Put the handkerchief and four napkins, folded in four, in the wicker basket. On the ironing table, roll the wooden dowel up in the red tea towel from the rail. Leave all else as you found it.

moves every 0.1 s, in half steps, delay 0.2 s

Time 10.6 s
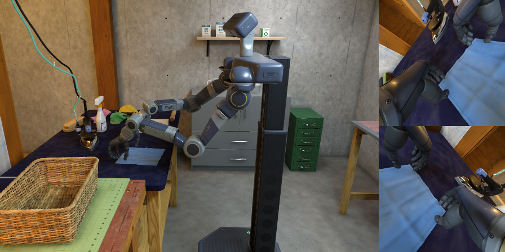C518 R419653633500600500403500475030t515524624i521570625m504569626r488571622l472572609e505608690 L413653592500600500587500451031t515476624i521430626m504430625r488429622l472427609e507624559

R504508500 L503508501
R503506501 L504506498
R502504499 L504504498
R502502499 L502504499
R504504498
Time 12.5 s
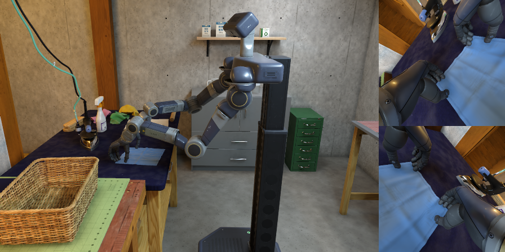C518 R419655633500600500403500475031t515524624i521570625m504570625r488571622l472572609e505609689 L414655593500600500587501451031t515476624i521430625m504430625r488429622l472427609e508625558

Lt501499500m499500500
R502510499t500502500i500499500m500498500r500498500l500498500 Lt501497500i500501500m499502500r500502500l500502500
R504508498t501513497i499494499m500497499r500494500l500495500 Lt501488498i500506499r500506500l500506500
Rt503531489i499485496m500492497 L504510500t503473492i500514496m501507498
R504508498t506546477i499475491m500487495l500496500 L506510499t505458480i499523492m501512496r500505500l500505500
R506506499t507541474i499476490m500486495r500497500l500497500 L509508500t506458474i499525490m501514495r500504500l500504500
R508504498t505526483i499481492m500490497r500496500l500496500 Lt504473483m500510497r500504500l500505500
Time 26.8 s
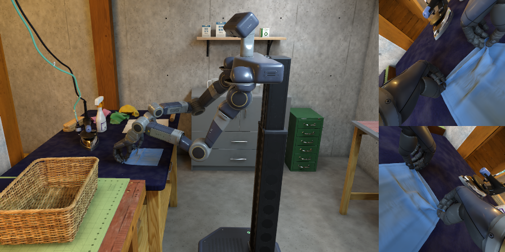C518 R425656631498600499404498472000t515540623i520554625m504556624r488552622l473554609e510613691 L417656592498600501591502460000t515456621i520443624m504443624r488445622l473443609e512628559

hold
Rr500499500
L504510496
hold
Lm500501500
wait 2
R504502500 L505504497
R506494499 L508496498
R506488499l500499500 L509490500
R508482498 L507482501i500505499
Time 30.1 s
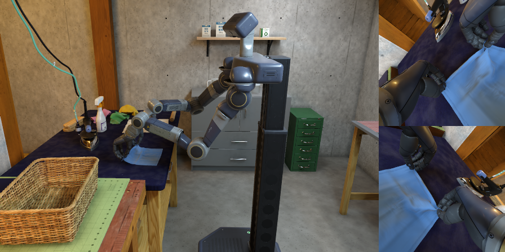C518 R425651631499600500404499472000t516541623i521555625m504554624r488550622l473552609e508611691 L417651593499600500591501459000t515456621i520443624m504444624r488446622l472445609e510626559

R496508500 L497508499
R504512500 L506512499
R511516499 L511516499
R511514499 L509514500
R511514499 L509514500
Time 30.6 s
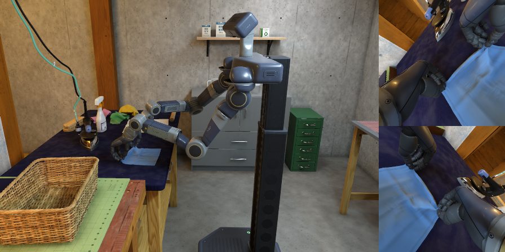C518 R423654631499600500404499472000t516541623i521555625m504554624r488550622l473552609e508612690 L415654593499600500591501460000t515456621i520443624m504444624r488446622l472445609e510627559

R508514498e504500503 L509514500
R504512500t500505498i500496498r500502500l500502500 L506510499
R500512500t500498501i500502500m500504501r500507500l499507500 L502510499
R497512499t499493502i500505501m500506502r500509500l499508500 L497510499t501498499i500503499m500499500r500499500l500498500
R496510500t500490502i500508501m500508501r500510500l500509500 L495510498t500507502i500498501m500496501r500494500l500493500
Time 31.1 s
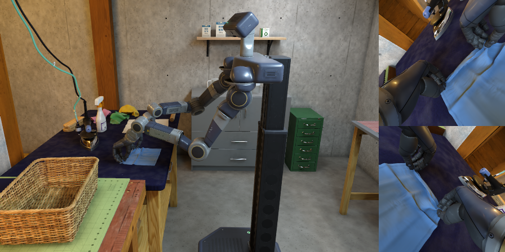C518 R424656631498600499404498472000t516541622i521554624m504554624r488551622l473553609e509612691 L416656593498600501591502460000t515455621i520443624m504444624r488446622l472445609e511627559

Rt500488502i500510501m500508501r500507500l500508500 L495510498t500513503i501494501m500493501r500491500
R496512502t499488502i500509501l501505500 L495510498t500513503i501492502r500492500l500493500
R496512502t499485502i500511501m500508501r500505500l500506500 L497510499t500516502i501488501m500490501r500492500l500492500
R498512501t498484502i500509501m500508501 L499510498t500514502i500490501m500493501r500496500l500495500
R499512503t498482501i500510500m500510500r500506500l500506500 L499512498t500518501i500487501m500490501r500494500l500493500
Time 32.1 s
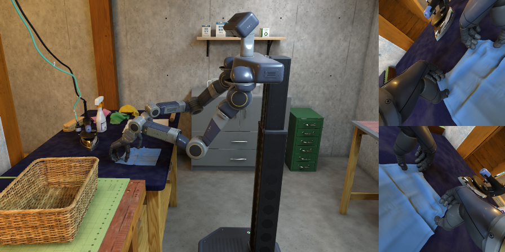C518 R421656631499600499404498472043t515518623i521576625m504575625r488570622l472573609e507611690 L413656593498600501591502460037t516478623i521427625m504427625r488429622l472428609e508625559

R501504502t500496500i500501500m500502500r500501500l500501500 L503504496i500501500m500501500
R505496502t500502500i500499500m500501500r500496500l500496500 L507496496t500497501m500501500r500501500l500501500
R505488502t501503500i500499500r500499500l500499500 L507488496t501483500i500508500m500504500
R507482501t501506501i500498500m500499500r500497500l500497500 L506480499t501482500r500502500
R506478499i501500500m500500501r500501500l500501500 L506478499t501484498i500505499m500503499
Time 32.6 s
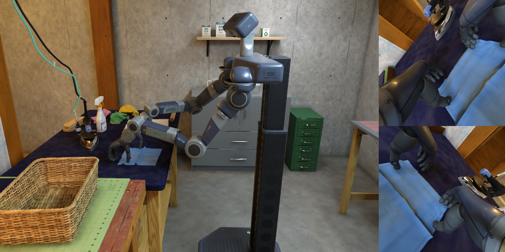C518 R421655632499600500404499472050t514511624i521576625m504577625r488573622l472575609e507611690 L413655593499600500591501460054t515491624i521421625m504422625r488425622l472423610e508625559

R506480499t500502500i500503500m500501500r500504500l500504500 L504480500t499506500i500497500m500497500r500494500l500494500
R504488498t500499500i500504500m500503500r500507500l501507500 Lt499510501
Rt500499500i500504500r500506500 L502496499m500497501
Rl500503500 L502498499
Li500499500
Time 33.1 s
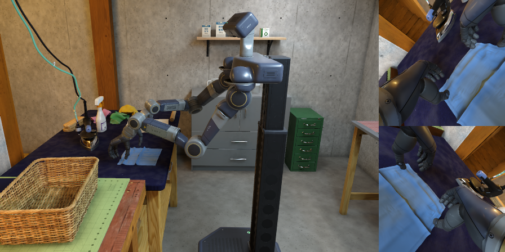C518 R422651632499600500404499472049t515515624i521578625m504579625r488578622l472580609e506610690 L414651593499600500591501460047t515483624i521422625m504421625r487421622l472419610e508625559

R506498499 L506498499
R522498496500498500500 L530498494
R540500491 L556500490499502498500
R547500490502496499500 L562500490
R545500491e514506511 L558500491499502498500
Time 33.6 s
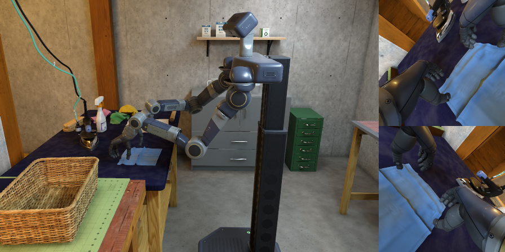C518 R424651631499600500404499472050t515514624i521579625m504580625r488580622l472581609e509612691 L418651592499600500591501459050t515486624i521421625m504421625r487420622l472418610e512628558

R537500493501496497500 L552502492
R529502495501496497500 L541502493499502498500
R521502497502496499500 L529502495
R513500496500496500500 L518502496499502498500
R508502498 L510502497
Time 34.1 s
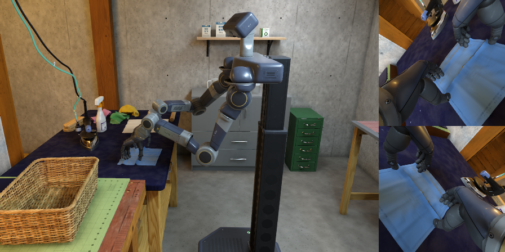C518 R434652629500600501405501468050t515514624i521579625m504580625r488580622l472581609e513614694 L432651590500600499591500458050t515486624i521421625m504421625r487420622l472418610e522633557

R504504498 L504504500
R502506499 L503506501
R502510499 L502510499
R502512499 L502512499
R502512499 L502512499
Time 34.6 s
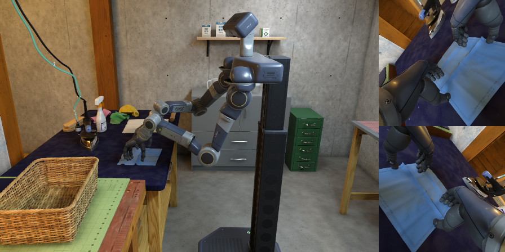C518 R436653629500600501406501467050t515514624i521579625m504580625r488580622l472581609e514615694 L433653590501600499590499457050t515486624i521421625m504421625r487420622l472418610e522633556

R502514499 L502514499
R503514501 L502514499
R503510501 L504510498
L504510498
hold
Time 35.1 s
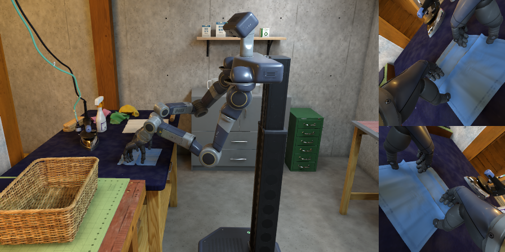C518 R436656629500600500406500467050t515515624i521579625m504579625r488580622l472581609e515616693 L433656590500600499590500457050t515486624i521421625m504421625r487420622l472418610e524634556

Rm500500501
Ri499500501
Lm500499501
R503508501 Li500500501
R503508501 Lt501500500
hold
Ri500501500 L504508498
Ri500499499r500497500l500497500 Li500501500m499500500r500503500l501503500
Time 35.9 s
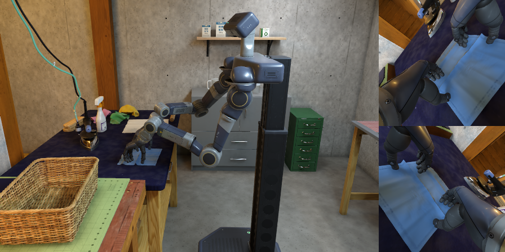C518 R436655629499600500406499467050t515514624i521579626m504579625r488580622l472581609e515616693 L433655590500600500590500457050t515486624i521421626m504421626r487420622l472418610e524634556

Rt500506500i500496500m500498500r500493500l500493500 Lt500494499i500504499m500502499r500507500l501507500
Rt501512499i500493499m500497499 Lt500488499i500507499m500503499
Rt501516498i500492499m500496499 Lt500485498i500509499m500504499
R503506501t501514498i500492499m500495500r500497500l500497500 L504508498t501488498i500508499m500505499r500503500l500503500
Rt501510498i500493499m500495500r500496500l500497500 Lt501491498i500508499m500505500r500504500l500504500
R503506501t500506499i500493499m500495500r500495500l500496500 L504508498i499507499m500505500r500505500l500505500
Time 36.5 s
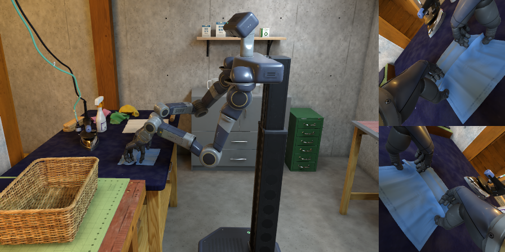C518 R435656629500600500406500467034t516526623i521573625m504576624r488573622l472575609e515616693 L433656590500600500590500457033t515474623i521427625m504424624r488427622l473425610e524634556

Ri500494500m500496500r500495500l500495500 Lt500496499m500504500
R502498499500500500500t499501500m500497500r500496500 L502498499500500500500t499511503i500497501m500499501r500497500l500496500
Ri500496500m500497500r500497500l500496500 Li500495502
Rt500502500i500496499m500497500r500497500l500496500 Li500494501
Rm500497500r500497500 Li500497501
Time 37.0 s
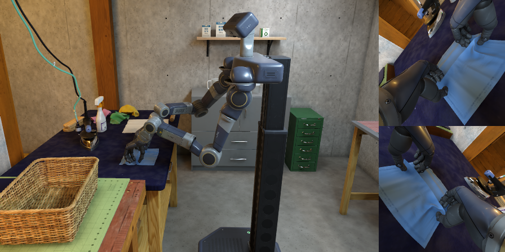C518 R435656628499600500406499467019t516533622i521565625m504569624r488566622l472569609e515616693 L433656590500600500590500457027t516472623i521431625m504429625r488430622l473427610e524634556

Ri500498500 Lt499503500i500498500
Rt500500501r500498500l501498500
Rt500498501i500500501r500498500 L502502499
Rt500497501r500498500l500498500 Lt500501500
Rm500499501r500498500l500498500
R502502499t500498501r500499500l500499500 Lt500497500i500502500m500501500r500505500l500506500
R502504499t499496501i500503501m500501501r500503500l500503500 L502504499t501491498i500505499m500502499
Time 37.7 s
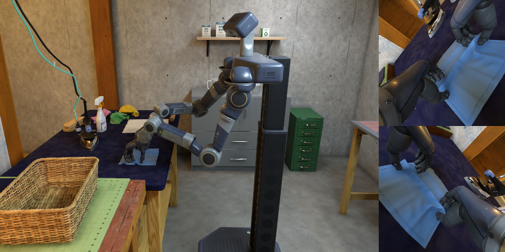C518 R435656628500600500406500467017t516533623i521562625m504566625r488561622l472563609e515616693 L433655590500600500590500457037t515479624i521427625m504428625r487427622l473425610e524634556

R503506501t499494501i500505501m500503500r500507500l500507500 Lt501486497i500507499m500504499
R503508501t499494501i500506501r500508500l500508500 L502506499t501486497i500507499r500502500l500502500
Rt500494501m500503500r500505500l500505500 Lt500492499m500503500r500502500l500502500
R502506499t500494501i500505500m500501500 L502506499t499511502i500495501m500498501r500496500l500496500
R500500500500500500500t500493501i500505500 L500500500500500500500t499513503i500493501m500497501
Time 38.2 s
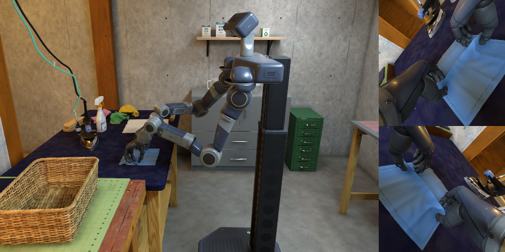C518 R435656628499600500406499467023t515529624i521565625m504568625r488568622l472570609e515616693 L433656590499600500590501457017t516465621i521434624m504432624r488433622l472431610e524634556

Li500492501m500496501
Ri500501500 Lt500506501i500494501
Rt499497500i500498500 Lt500505501
Lt500505501
Ri500500501
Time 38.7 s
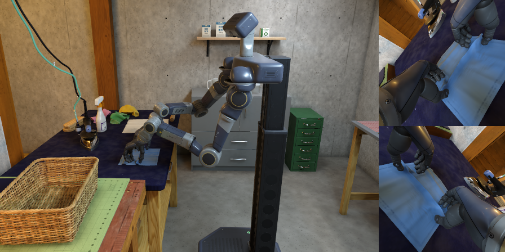C518 R435655628499600500406499467030t515524624i521570625m504568625r488568622l472570609e515616693 L432655590499600500590501457034t515477624i521426626m504428625r487428622l473427610e524634556

Rt500506499i500499500m500499500r500496500l500496500 Lt500503500i501500500
Rt501512498i500496499m500498500 Li500501500
Rt501516497i500494498m500497499
Rm500497499r500498500l500497500 Li500502500
Rt500503500i500498500r500497500l500497500 L504502498
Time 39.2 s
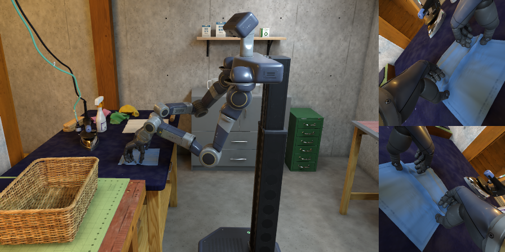C518 R435656629499600500406499467018t515533623i521565625m504567625r488565622l472567609e515616693 L432655590499600500590501457037t515479624i521426626m504428625r487428622l473427610e524634556

Rt500497501m500499500 Li500502500
Rt500495502i500501501m500499501r500497500l500498500 Lt500500501i500502500
Rl500498500
Rt500497501r500498500
Rm500499500r500498500l500498500
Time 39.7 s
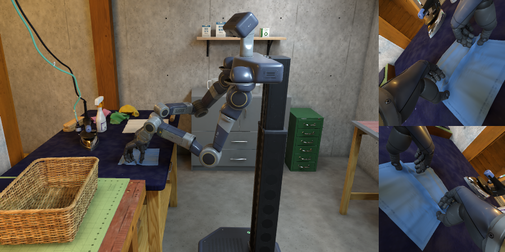C518 R435656629499600500406499467015t516534623i521564625m504564625r488561622l472563609e515616693 L433655590499600500590501457035t515479625i521429626m504428625r487428622l473427610e524634556

Lt500498500i500502500m500501500r500502500
R502502499t500503500i500498500m500498500 L502506499t500493500i500506500m500505500r500506500l500504500
R502504499t501508498i500495499m500497499 L502508499t500493499
R502506499t501511497i500494499m500496499 L502510499t500492499i500506500m500505500r500506500l500504500
Rt501510497i500494499m500496499r500499500l500498500 Lt500493499i500506500m500505500r500506500l500505500
R502506499r500498500 Li500506500m500505500r500506500l500505500
Ri500497499m500498500l501498500 Lt500496500i500506500m500505500r500506500l500506500
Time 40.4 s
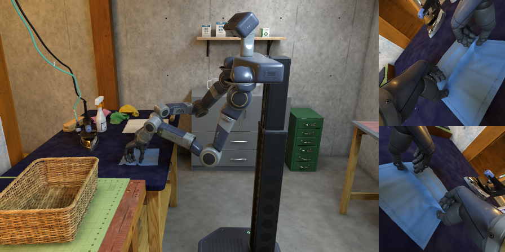C518 R435656628499600500406499467003t516541622i521559624m504560624r488559622l472561609e515616693 L433655590499600500590501457023t515473624i521436626m504434625r487435622l472431610e524634556

Rt500504499m500498500r500498500l501498500 Lt500497500i500506500m500505500r500506499l500506500
Rr500498500 Lt500496500i500506500m500505500r500506499l500506500
Lt500496500i500506500m500505500r500506500l500506500
Ri500496500l500499500 Lt500496500i500507499m500505500r500505500l500506500
Rm500499500r500499500 Lt500496500i500507499m500505500r500505500l500506499
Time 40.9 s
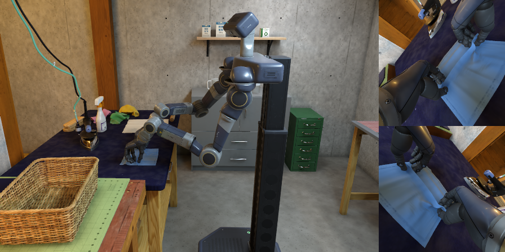C518 R435656628499600499406499467000t516544621i521557624m504557624r488556622l473558609e515616693 L432655590499600500590501457009t515467624i521444626m504442625r487445621l472440610e524634556

Rt500505498m500498500 Lt500495500i500506499m500505500r500505500l501506499
Ri499496499r500499500l500499500 Li500505499m500505500r500505500l501506500
R502506499t500506498r500499500 Lt500495500m500505500r500503500
Rm500498499r500499500l500499500 Lt500498500i499503499
Ri500495498r500499500l500499500 Lt501491498i499506498m500502499
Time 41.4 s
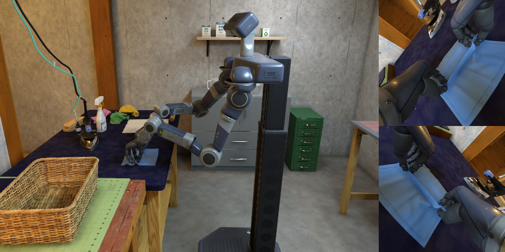C518 R435656628499600499406498467000t516543622i521557624m504556624r488555622l473557609e515616693 L433655590499600500590501457000t515463625i522449626m504449626r487452622l472449609e524634556

Lt502485495i498510496m500503498
Lt502482494i498512496m501504498
hold
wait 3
R502498499 L501502497
R499490498 L499494498
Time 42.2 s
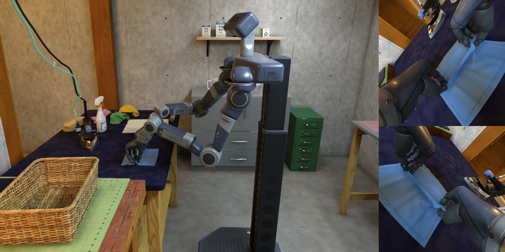C518 R435656628499600499406499467000t516543622i521557624m504556624r488554622l473556609e515616693 L433655590499600500590501457000t514462625i521449626m505451625r487453622l473451610e524634556

R497484499 L498488501
R499480498m500499500 L498480501
R501478497 L501478502
R501480497 L501480502
R499482498 L500482500
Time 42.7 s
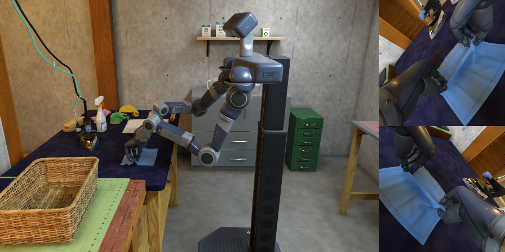C518 R434653628499600500406499467000t516544622i521557624m504556624r488554622l473556609e514615693 L432653590500600500590500457000t514462625i520450626m505451625r487453622l473451610e522633556

R499484498 L498482501
R499490498 L500488500
hold
hold
hold
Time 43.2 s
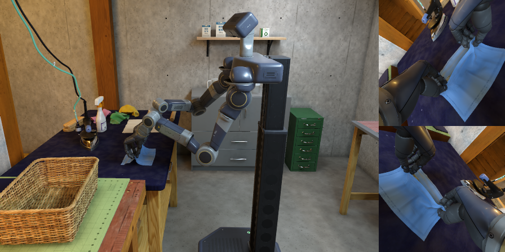C518 R434649628499600500406499467000t516544622i521557624m504555624r488554622l473556609e512614693 L431649591499600500590500457000t514462625i520450626m505451625r487453622l473451610e520632557

R502480499 L499482498
R498462501 L499462498
R496456502e480476505 L496456497
R494460501e478474506 L495460498
R489462501 L491462500
R487464502 L490464498
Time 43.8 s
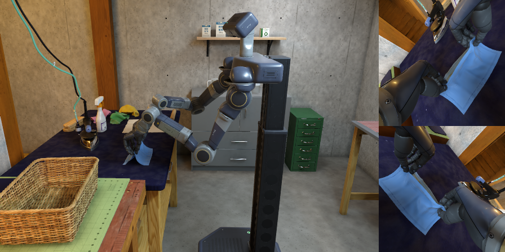C518 R433641628499600500406499467000t516544622i521557624m504555624r488554622l473556609e508609694 L431641590499600500590501457000t514462625i520450626m505451625r487453622l473451610e516630558

R487466502 L490466498
R485470501 L488470499
R483472502 L484474499
R479474502 L479474499
R473476500 L473474500
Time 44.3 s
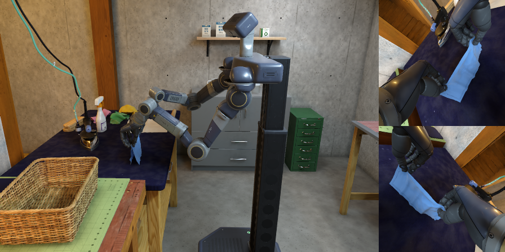C518 R428632629499600500406499467000t516544622i521557624m504555624r488554622l473556609e503604693 L427632590500600500590500457000t514462625i520450626m505451625r487453622l473451610e509626559

R467478501 L468478498
R461478502 L463480498
R456480502 L458480501
R453482501e473468482 L453482501
R456486502 L455486500
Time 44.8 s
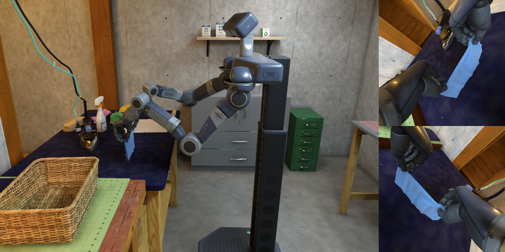C518 R419626629499600500406499467000t516544622i521557624m504555624r488554622l473556609e497598690 L418626590500600500590500457000t514462625i521450626m505451625r487453622l473451610e500618560

R474490502 L475490499
hold
hold
hold
hold
